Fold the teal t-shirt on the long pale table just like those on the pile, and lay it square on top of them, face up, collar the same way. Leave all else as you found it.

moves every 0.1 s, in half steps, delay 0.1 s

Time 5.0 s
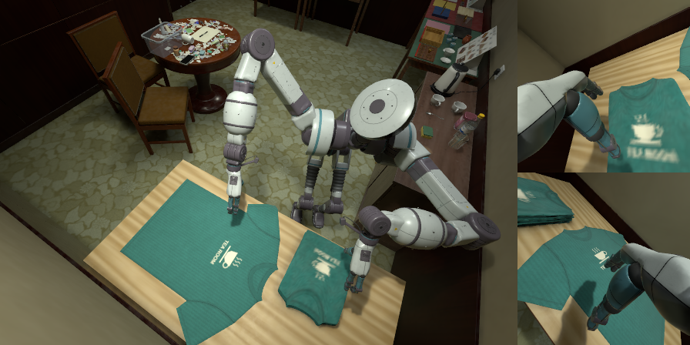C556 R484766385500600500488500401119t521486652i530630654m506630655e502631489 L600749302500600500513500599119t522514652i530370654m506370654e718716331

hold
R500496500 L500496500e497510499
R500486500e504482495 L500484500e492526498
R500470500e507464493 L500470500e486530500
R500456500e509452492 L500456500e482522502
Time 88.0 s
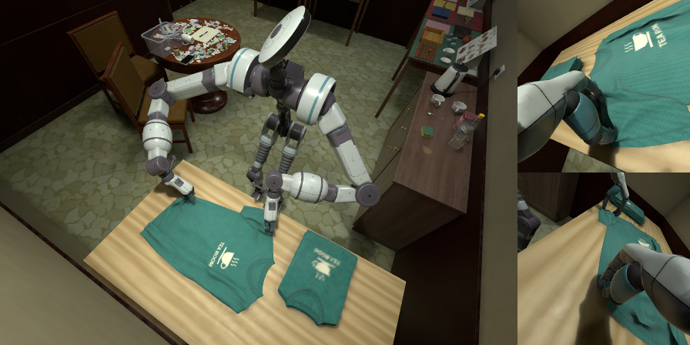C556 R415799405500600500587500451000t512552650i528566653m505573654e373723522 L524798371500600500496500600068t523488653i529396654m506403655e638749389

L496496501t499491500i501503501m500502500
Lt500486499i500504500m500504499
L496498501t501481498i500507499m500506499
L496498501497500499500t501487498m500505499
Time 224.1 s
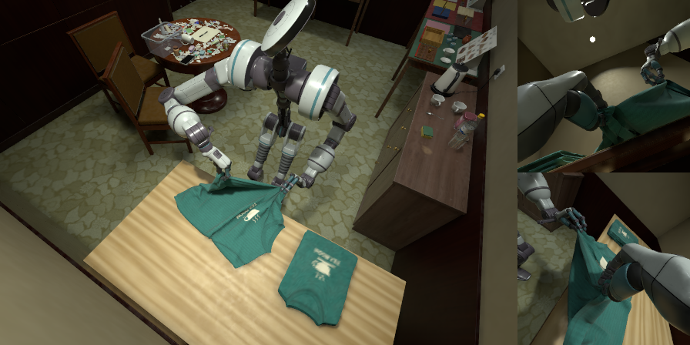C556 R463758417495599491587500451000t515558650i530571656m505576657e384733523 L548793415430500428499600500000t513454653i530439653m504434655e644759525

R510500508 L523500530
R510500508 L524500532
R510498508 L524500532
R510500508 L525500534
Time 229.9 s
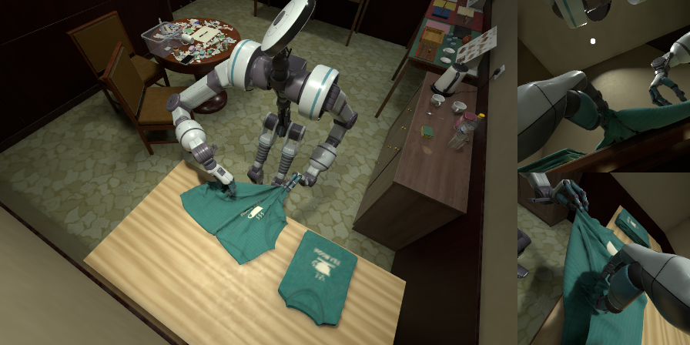C556 R466785412495599491587500451046t521525653i530591654m506591655e391744525 L552796420430499428500600499000t513452653i531440653m504434655e645756527

R532434507
R532436507
R527442508
R524450508
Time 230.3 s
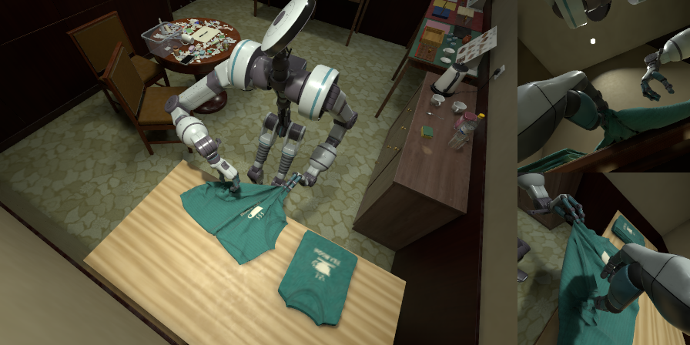C556 R472773413495599491587500451046t521525653i530591654m506591655e390743520 L552796420430499428500600499000t513452653i531440653m504434655e645756527

R520460508
R515472504
R509486506
hold
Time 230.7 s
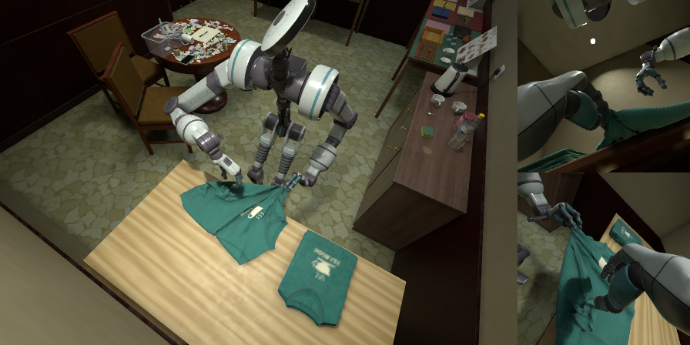C556 R475766413495599491587500451046t521525653i530591654m506591655e390742516 L552796420430499428500600499000t513452653i531440653m504434655e645756527

hold
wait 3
R505496507
hold
R505496507
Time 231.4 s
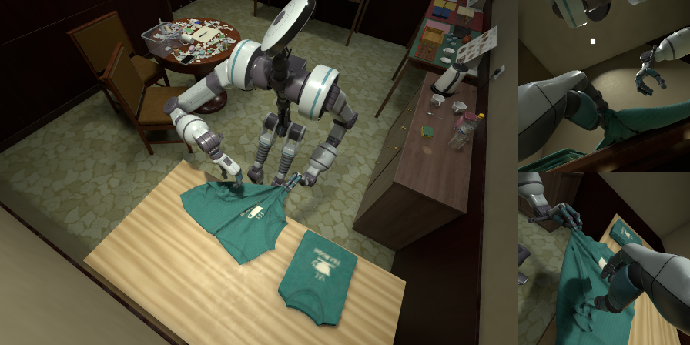C556 R475766413495599491587500451046t521525653i530591654m506591655e390742515 L552796420430499428500600499000t513452653i531440653m504434655e645756527

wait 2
Rt506503500i500505501m500501500
R503496505t536520497i501524500m500516504
Rt560545482i504551491m500547502
Rt559568462i506571472m500571490
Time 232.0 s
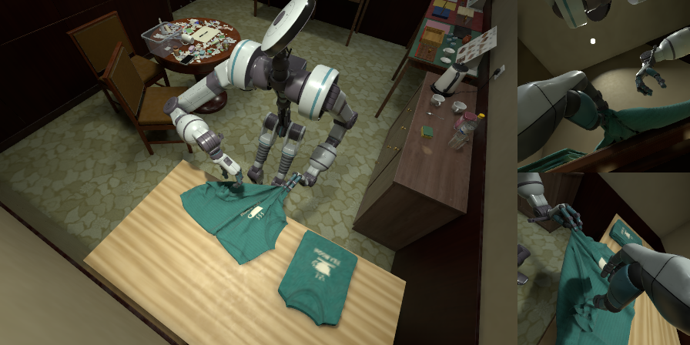C556 R475766413495599491587500451047t532529654i530599655m506595656e390742515 L552796420430499428500600499000t513452653i531440653m504434655e645756527

Rt526577447i506559468m501573473
Rt495563452i504531479m501546476
Rt482538471i502510490
Rt489514490i500499501
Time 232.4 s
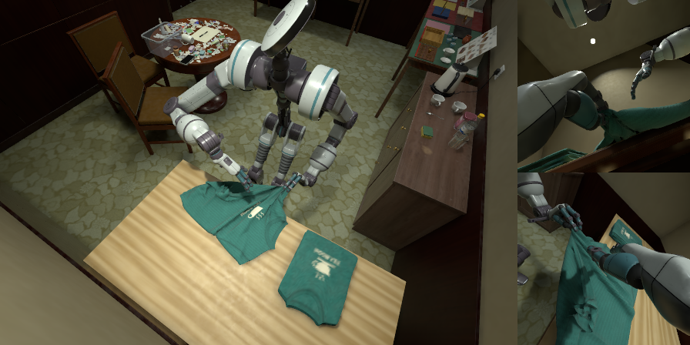C556 R475766413495599491587500451042t588612602i537672626m506677637e390742515 L552796420430499428500600499000t513452653i531440653m504434655e645756527

Ri498480512m500489507
Rt502497502i497451515m500461515
Rt503496504i497439506m500437509
Rt504495504i498451493m500440496
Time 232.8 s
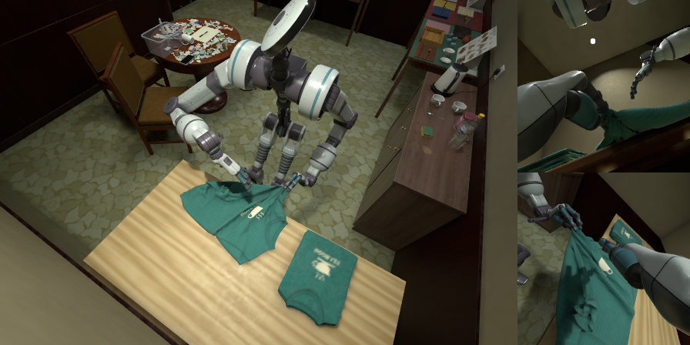C556 R475766413495599491587500451013t578625592i535650638m506667642e390742515 L552796420430499428500600499000t513452653i531440653m504434655e645756527

Rt503496504i499477492m500465492
Rt503496503i500492495
Rt501497503i500497498m500495497
Rt503496502
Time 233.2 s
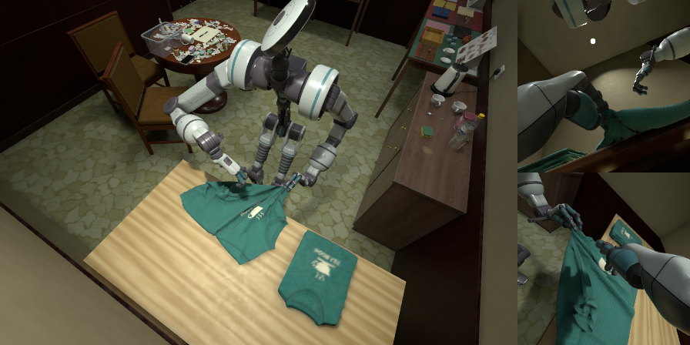C556 R475766413495599491587500451000t582621597i533603631m506608640e390742515 L552796420430499428500600499000t513452653i531440653m504434655e645756527

Rt505495503i500500502
Rt514473518i499506514m500503504
Rt507435540i498518522m500509509
Rt473403551i497526519m500515513
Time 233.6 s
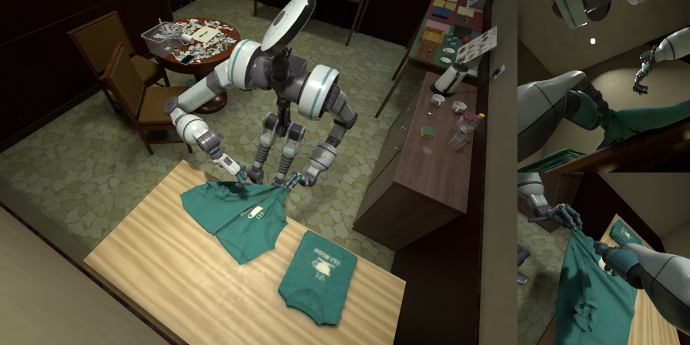C556 R475766413495599491587500451000t588612603i533603635m506606638e390742515 L552796420430499428500600499000t513452653i531440653m504434655e645756527

Rt431396536i497518509m499521512
Rt434428515i498506502
Rt462463500i499502500
Rt489485497
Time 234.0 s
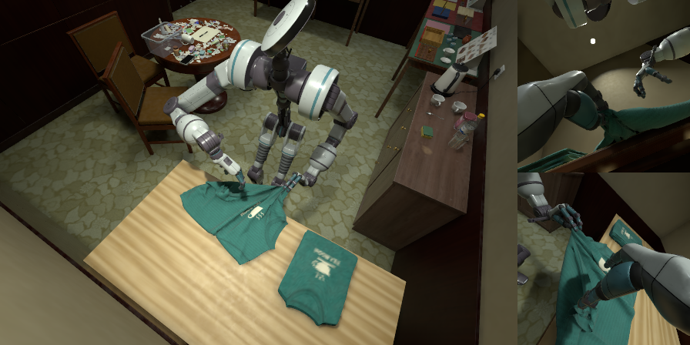C556 R475766413495599491587500451108t539500655i530628654m506629654e390742515 L552796420430499428500600499000t513452653i531440653m504434655e645756527

Rt492495498
Rt493501500i500499500m500499500
R509498506498500501500t495506501i500496500m500495500
R515498504t498508501i500494500m500492500
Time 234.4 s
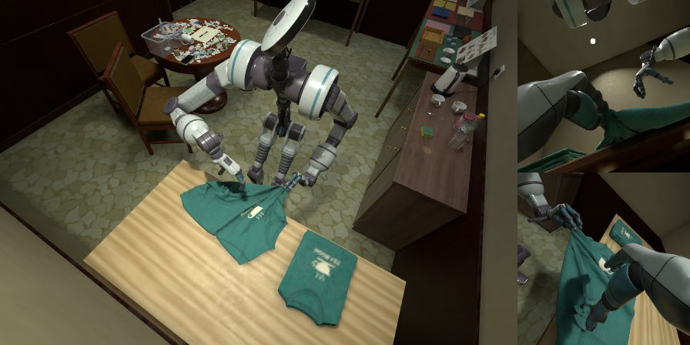C556 R475766413495599491587500451119t523487652i530628654m506630654e390742515 L552796420430499428500600499000t513452653i531440653m504434655e645756527

R526498502498500501500i500494499m500494500
R534496501497500502500t500505500m500494500
R543496500t500504500i500500499m500495500
R550496499494502502500i501500500m500498500
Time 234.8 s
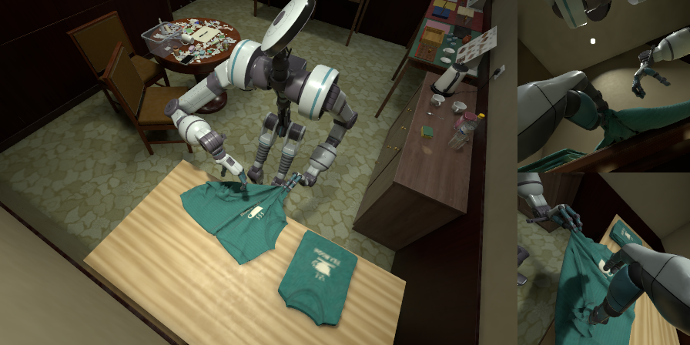C556 R479766413494599490587500451105t521495653i529618655m506623654e392744513 L552796420430499428500600499000t513452653i531440653m504434655e645756527

R557498498494502502500t500501500m500498500
R562500499494500502500i500499500
R563500496495500503500
R564500498495500503500
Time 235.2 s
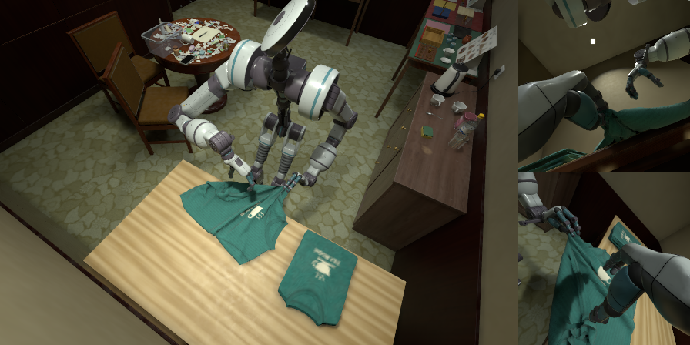C556 R489766411493599487587500450101t521498653i530618654m506619654e397750506 L552796420430499428500600499000t513452653i531440653m504434655e645756527

R563500496494500502500
R564500498494500502500
R564500498494502502500
R563500496492502503500t500501500i500499500m500499500
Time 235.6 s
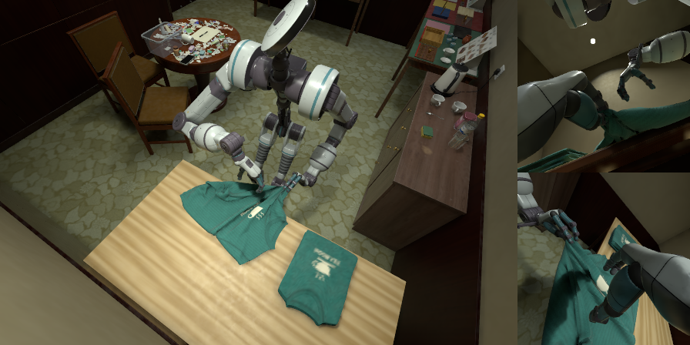C556 R501767410491598484587500450100t522498653i530618654m506619654e404756498 L552796420431499428500600499000t513452653i531440653m504434655e645756527

R561504497t500503500i500498500
R561504497495500503500t500507501i500496501m500498501
R561506497495500503500t500501500i500499500m500498500
R563508496492500503500
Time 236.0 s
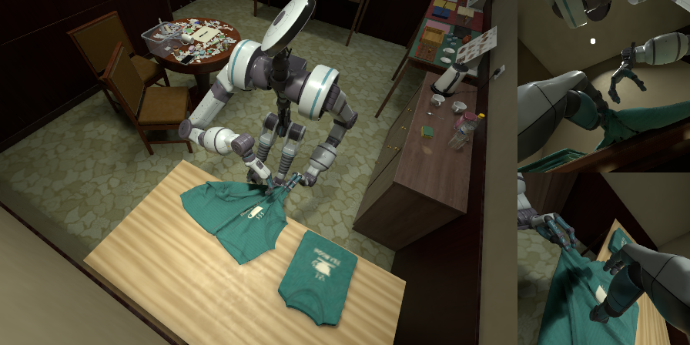C556 R513768408489598482586500449096t522500653i530616655m506618654e413761490 L552796420431499428500600499000t513452653i531440653m504434655e645756527

R561514497492500503500
R560516496
R558518497494500502500
R560520496494500502500
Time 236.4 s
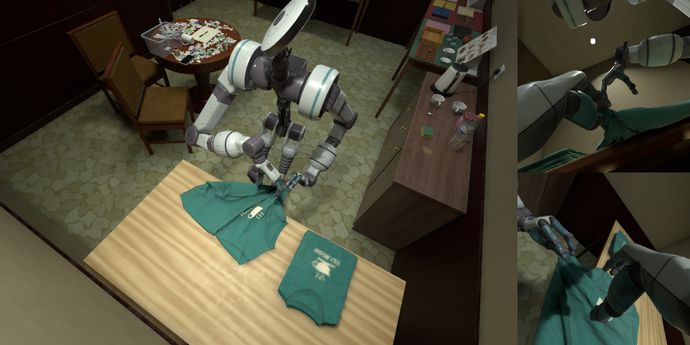C556 R524771406487597478586499449096t521500653i530616654m506616654e422766484 L552796420431499428500600499000t513452653i531440653m504434655e645756527

R557522498494500502500
R554520497495502503500
R548518499495502503500
R540516499494500502500
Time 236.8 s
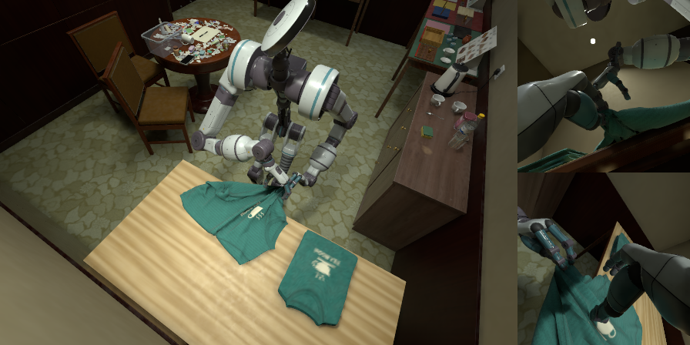C556 R535775404486596475586499448096t521500653i530616654m506616654e431770481 L552796420431499428500600499000t513452653i531440653m504434655e645756527

R532514500
R523508501
R515504504498500501500
R508502504
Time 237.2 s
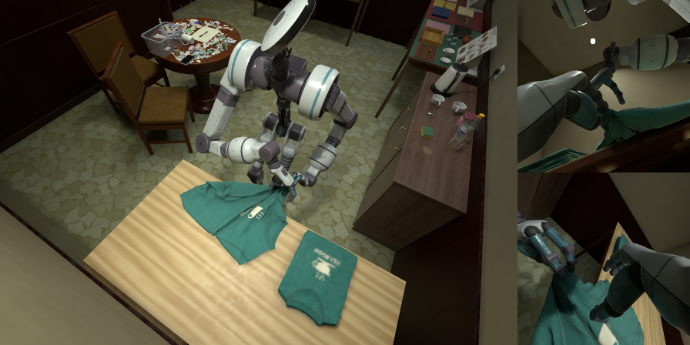C556 R541778403485595473586499448096t521500653i530616654m506616654e436773479 L552796420430499428500600499000t513452653i531440653m504434655e645756527

hold
hold
R502504503t500501500i500499500m500499500
R502510503t500504500i500495500m500495500
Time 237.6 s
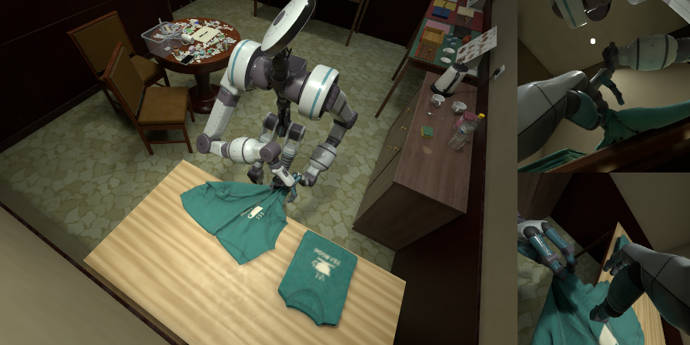C556 R542779403485595473586499448096t521500653i530616654m506616654e437773479 L552796420430499428500600499000t513452653i531440653m504434655e645756527

R502522503t500508500i500494500m500492500
R502528503t500505500i500494500m500495500
R502534503t500505500i500494500m500495500
R504534502t500505500i500495500m500496500
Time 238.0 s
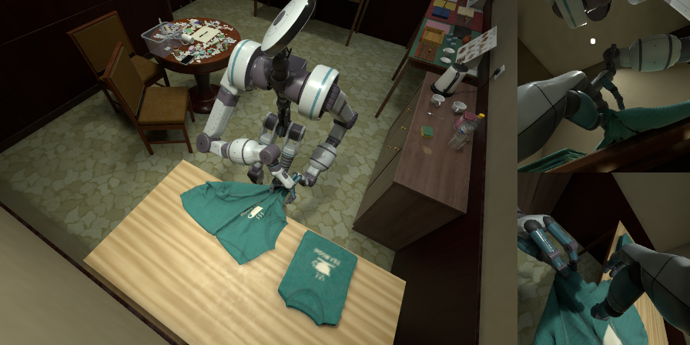C556 R542784402485595473586499448083t522506653i530610654m506610654e437773481 L552796420430499428500600499000t513452653i531440653m504434655e645756527

R505536504t500509500i500495500
R505536504t500501500i500499500m500499500
R502536503t500502500i500498500m500499500
R501536502t500498500i500501500
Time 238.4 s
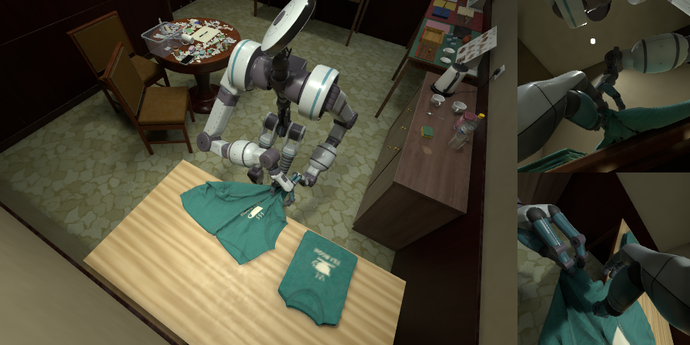C556 R542791402485595473586499448073t522512653i529605654m506606654e437775485 L552796420430499428500600499000t513452653i531440653m504434655e645756527

R501534502499500498500
R502532503
R502526503
R504516502
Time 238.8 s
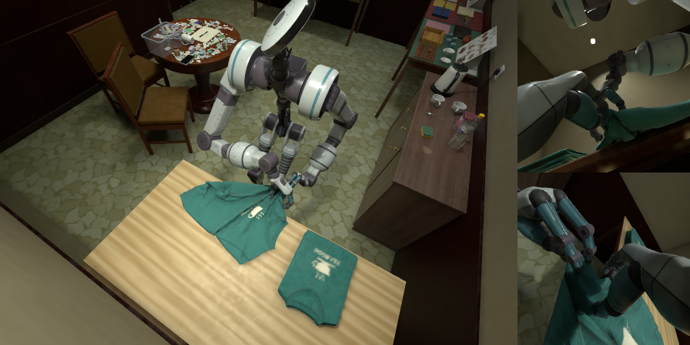C556 R542798401485595473585499448074t522511653i529605654m506605654e436776489 L552796420430499428500600499000t513452653i531440653m504434655e645756527

R504508502
hold
hold
Rt500502500i500498500m500498500
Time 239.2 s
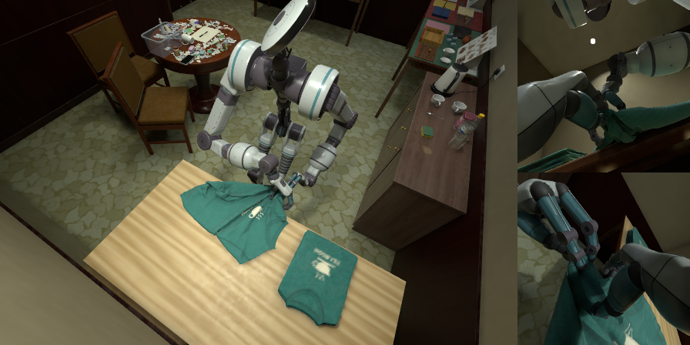C556 R542800401485595473585498448073t522512653i529605654m506605654e436776489 L552796420430499428500600499000t513452653i531440653m504434655e645756527

Rt500501500i500499500m500500501
Rt500509500i500494500m500497500
Rt500501500i500498500m500499500
Rt500503500i500497500m500498499
Rt500499500m500498500
Rt500501500i500498500
Rt500502500i500497500m500496500
Rt500506500i500496500m500498500
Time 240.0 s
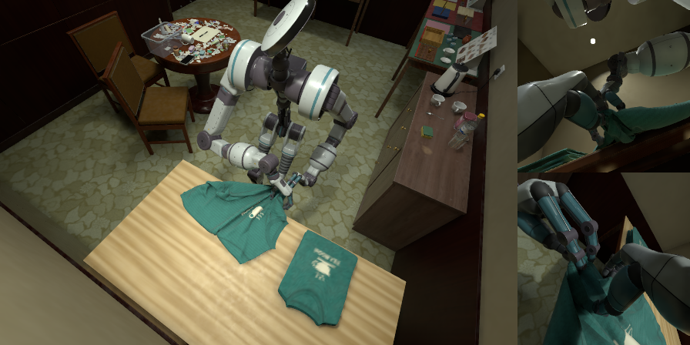C556 R542800401485595473585498448066t522515653i529601654m506602654e436776490 L552796420430499428500600499000t513452653i531440653m504434655e645756527

Rt500501500i500499500
Rt500502500i500498500m500499500
Rt500507500i500495500m500496500
Rt500514498i500490499m500494499
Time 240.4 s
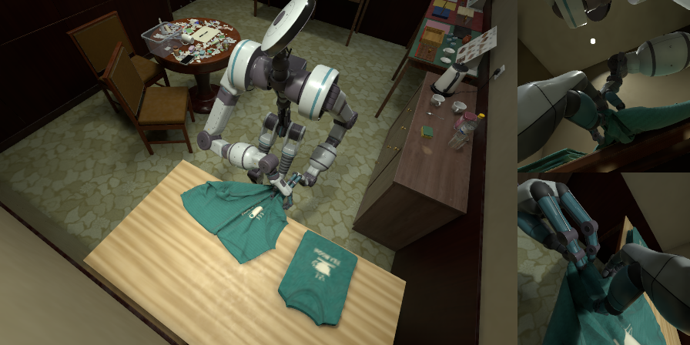C556 R542800401485595473585498448060t522518653i529597654m506599654e436776490 L552796420430499428500600499000t513452653i531440653m504434655e645756527

Rt501524496i500484498m500491499
Rt502525494i500483497m500489498
Rt501517497m500491499
Rt500507499i500495499m500493499
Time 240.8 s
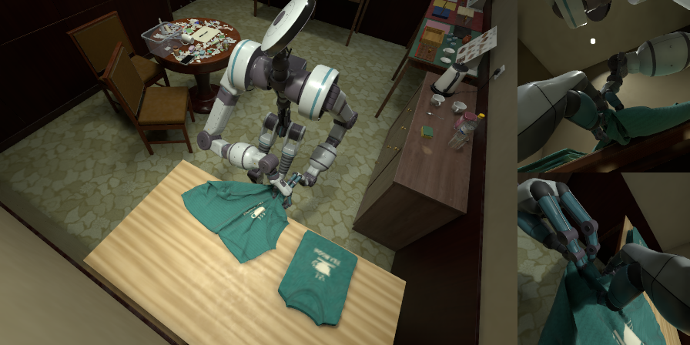C556 R542800401485595473585498448023t523540650i529579652m506588653e436776490 L553796420430499428500600499000t513452653i531440653m504434655e645756527

Rt500500501i500500501m500497501
Rt500498501m500498501
Rt500497501i500502501
Rt500501500i500499500m500498500
Rm500498500
Rt500506499i500496500m500497500
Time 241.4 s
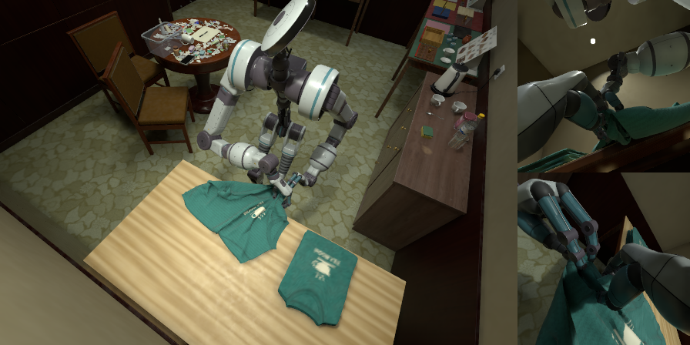C556 R542800401485595473585498448023t522537652i529579653m506583653e436776490 L553796420430499428500600499000t513452653i531440653m504434655e645756527

Rt501515496i500491498m500495499
Rt502525491i500484495m500491497
Rt503531488i500481493m500489496
Rt503528489m500490497
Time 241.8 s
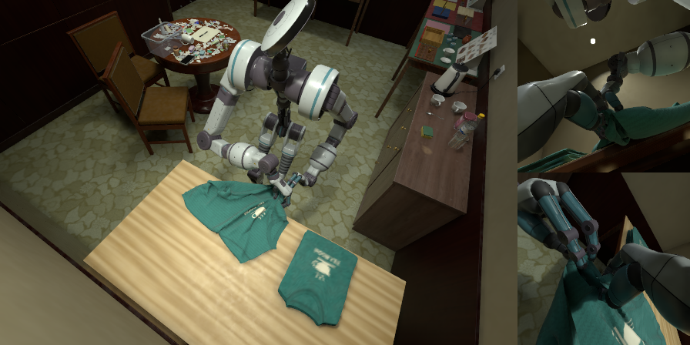C556 R542801401485595473585498448007t522546650i529570651m506577652e436776490 L553796420431499428500600499000t513452653i531440653m504434655e645756527

Rt503527489i500485495
Rt503528488i500484494m501491498
Rt503529487i499482493m501490497
Rt503530487i499481493m501489497
Ri499481492m500489496
Rt504531486i500481492m500489496
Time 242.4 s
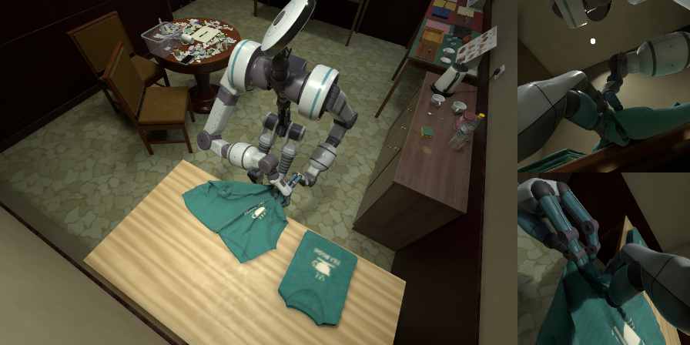C556 R542800401485595473585498448005t522546651i530569653m506574653e436776490 L553796420431499428500600499000t513452653i531440653m504434655e645756527

Rt504532486i499480492m500488496
hold
Ri498480491
Rt504534485i498479491m501488495
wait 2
